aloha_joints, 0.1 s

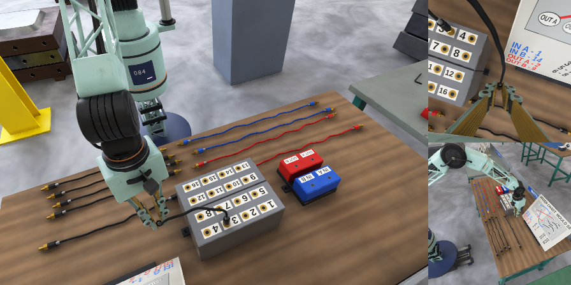R joints 9 55 75 3 44 -22, 1004 -147 92, 11 2 -99, 18 -98 0, 14. Torso joints 153. Base. Camera 1355 -116 721, -63 26 -73, 41 91 -3
[0.163, 0.963, 1.305, 0.055, 0.768, -0.383, 0.08, 0.153, 0.000, 0.000, 0.000]

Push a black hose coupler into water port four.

[0.170, 0.928, 1.329, 0.194, 0.673, -0.648, 0.00, 0.153, 0.000, 0.000, 0.000]
